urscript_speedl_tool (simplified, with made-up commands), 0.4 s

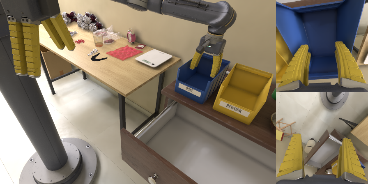R -204 199 366, 0 100 0, 23 0 97, 110. L 314 398 675, -1 100 0, -75 -1 66, 78. Camera 1292, 2 62 79, 100 -3 0

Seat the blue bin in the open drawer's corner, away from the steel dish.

right: speedl(in_tool([0.000, 0.000, 0.000, 0.00, 0.00, 0.00]), a=5)
right: rq_move(0)
left: speedl(in_tool([0.001, 0.000, 0.014, 0.00, 0.00, 0.00]), a=5)
left: rq_move(0)
